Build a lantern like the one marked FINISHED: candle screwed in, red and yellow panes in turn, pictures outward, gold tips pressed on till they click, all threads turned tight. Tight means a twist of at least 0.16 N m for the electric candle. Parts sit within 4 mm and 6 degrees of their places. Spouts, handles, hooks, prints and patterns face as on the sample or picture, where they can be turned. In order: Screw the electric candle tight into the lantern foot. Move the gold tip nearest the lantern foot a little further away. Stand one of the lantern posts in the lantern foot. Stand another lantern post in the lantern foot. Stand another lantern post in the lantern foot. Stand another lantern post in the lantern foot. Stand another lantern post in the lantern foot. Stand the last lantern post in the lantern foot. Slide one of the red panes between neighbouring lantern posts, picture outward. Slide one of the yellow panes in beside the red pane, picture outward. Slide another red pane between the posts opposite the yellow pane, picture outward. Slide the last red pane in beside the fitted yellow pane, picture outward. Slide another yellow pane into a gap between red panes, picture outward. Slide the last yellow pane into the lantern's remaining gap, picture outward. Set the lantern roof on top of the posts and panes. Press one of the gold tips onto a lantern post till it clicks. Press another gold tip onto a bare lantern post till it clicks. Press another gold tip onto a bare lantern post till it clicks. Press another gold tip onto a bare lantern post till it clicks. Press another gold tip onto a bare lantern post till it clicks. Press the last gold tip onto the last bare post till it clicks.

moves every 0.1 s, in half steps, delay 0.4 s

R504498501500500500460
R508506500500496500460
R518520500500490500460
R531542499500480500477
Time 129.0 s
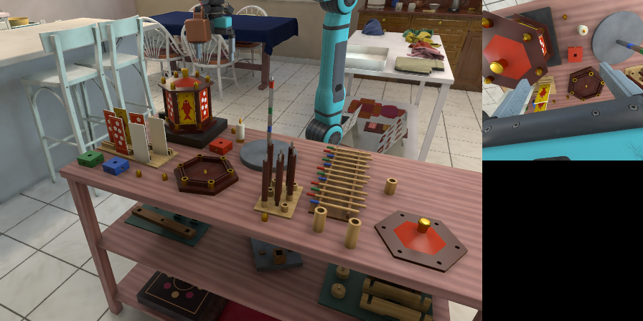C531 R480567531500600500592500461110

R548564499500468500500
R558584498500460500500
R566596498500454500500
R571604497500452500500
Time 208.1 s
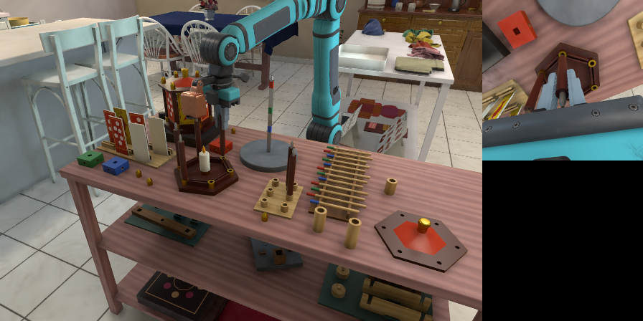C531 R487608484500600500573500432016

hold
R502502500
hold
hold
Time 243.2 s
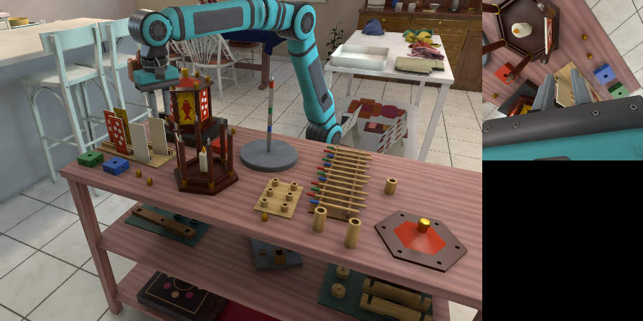C531 R443592474500600500420500440026

R430518551500452500500
R444532544500460500500
R459544531500470502500
R479536518
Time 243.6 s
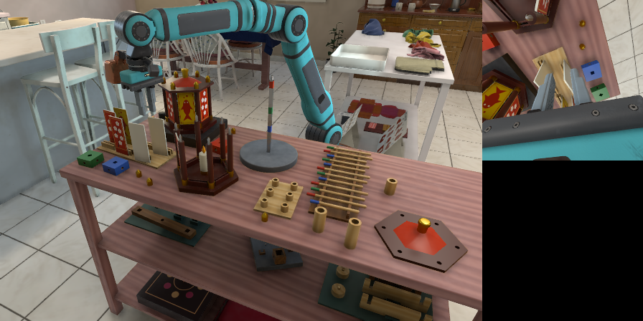C531 R431594482500600500441500420026

hold
hold
hold
R502514499500500500500
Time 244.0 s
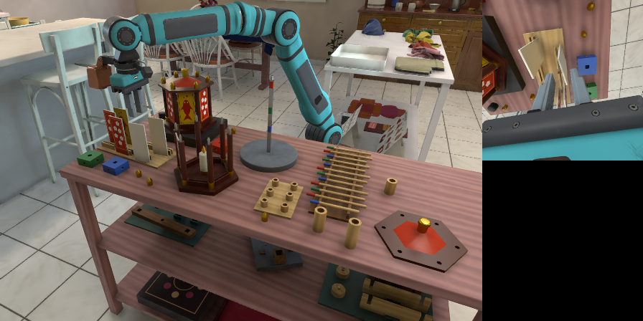C531 R420599490501600500462500408026

R505534497500498500500
R505554497
R504564499
R502558500
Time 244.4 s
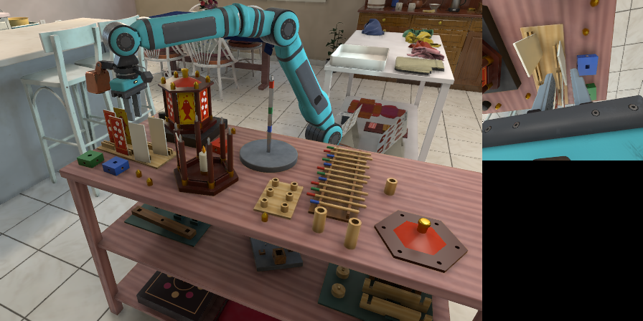C531 R419602490500600500465500406026

R501546502
R501526502
hold
hold
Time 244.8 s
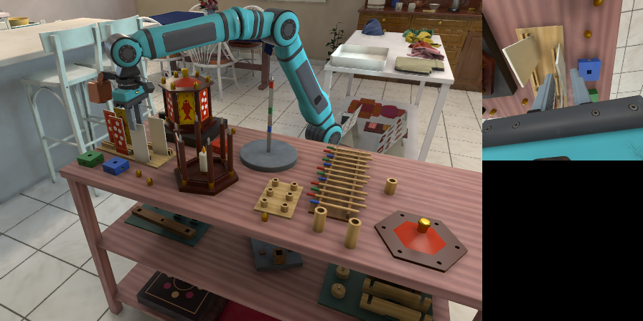C531 R419609490500600500466500406026

hold
R504496501500500500474
hold
hold
